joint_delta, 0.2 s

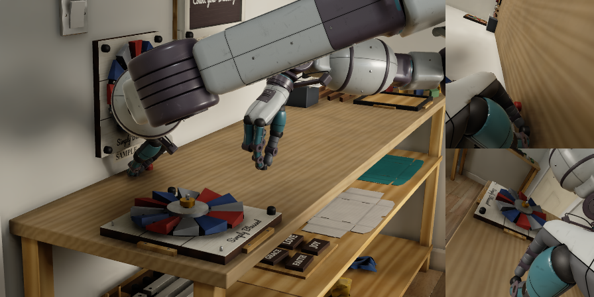R joints 65 36 -62 105 78 -65 -34, 592 12 71, 0 2 -100, 2 100 2, 1, tips 21 42 153, 24 74 155, 9 54 86. L joints 79 41 -82 81 63 -24 -42, 865 156 21, 58 13 -80, -25 97 -3, 2, tips 21 -43 154, 24 -75 156, 9 -54 86. Torso joints 510. Base. Camera -402 1255 531, 65 -72 -27, -74 -67 2

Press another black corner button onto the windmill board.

R500451480526442496577499t501505499i501495499m500500500 L499510508525479487522498t502495498i501505499m500500500 B500500500
